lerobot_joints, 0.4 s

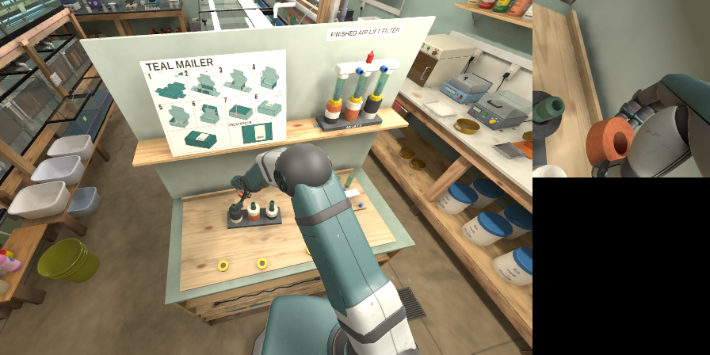R joints -41 50 97 -6 -24, 535 418 1057, 23 -12 -97, 50 87 1, 47, tips 16 16 125, 21 78 125, 4 78 125. Torso joints 860. Base. Head 14 49. Camera 15 191 1808, 63 15 -76, 23 -97 0
{"j1.pos": -41.3, "j2.pos": 49.6, "j3.pos": 96.6, "j4.pos": -6.1, "j5.pos": -23.7, "grip.pos": 49, "thumb_x.pos": 15.6, "thumb_y.pos": 15.9, "thumb_z.pos": 124.5, "index_x.pos": 21.1, "index_y.pos": 78.2, "index_z.pos": 125.5, "middle_x.pos": 4.0, "middle_y.pos": 78.2, "middle_z.pos": 125.1, "t1.pos": 859.5, "forward.pos": 0.0, "left.pos": 0.0, "turn_left.pos": 0.0, "pan.pos": 13.5, "tilt.pos": 49.5}

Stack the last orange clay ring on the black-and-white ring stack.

{"j1.pos": -33.6, "j2.pos": 41.9, "j3.pos": 111.1, "j4.pos": -12.4, "j5.pos": -23.7, "grip.pos": 34, "thumb_x.pos": 17.6, "thumb_y.pos": 49.9, "thumb_z.pos": 115.5, "index_x.pos": 20.1, "index_y.pos": 55.3, "index_z.pos": 120.5, "middle_x.pos": 4.8, "middle_y.pos": 64.4, "middle_z.pos": 121.7, "t1.pos": 859.5, "forward.pos": -0.1, "left.pos": 0.0, "turn_left.pos": 0.0, "pan.pos": 13.5, "tilt.pos": 49.5}
